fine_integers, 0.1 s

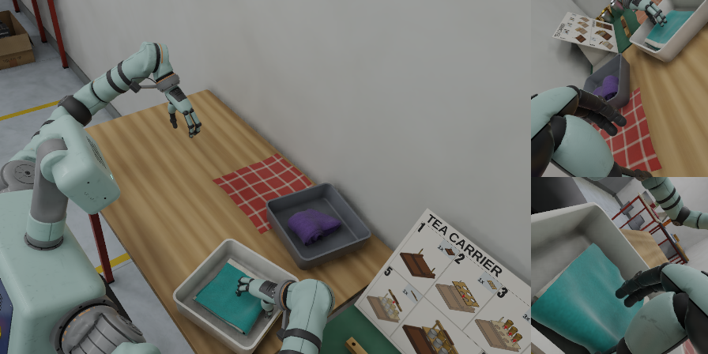R 446 -264 864, 1 22 -98, -24 95 21, 68, tips 13 -1 105, 18 79 105, 3 79 105. L 559 209 1012, 2 -8 -100, -26 96 -8, 50, tips 13 -8 104, 18 -71 106, 3 -71 105. Base. Camera 48 -653 1784, 51 52 -68, 77 -63 10
44646,-26407,86406,-3748,30591,3347,6775,1263,-102,10472,1810,7928,10526,338,7937,10508,55910,20856,101167,-4095,31036,-1314,5049,1279,-774,10423,1800,-7109,10562,326,-7056,10500,0,0,0

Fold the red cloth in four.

44586,-26112,88352,-3298,30556,3032,6743,1271,-91,10475,1805,7950,10522,332,7959,10508,55906,20838,101177,-4097,31034,-1320,5052,1285,-776,10424,1801,-7149,10482,306,-7087,10488,0,-6,0
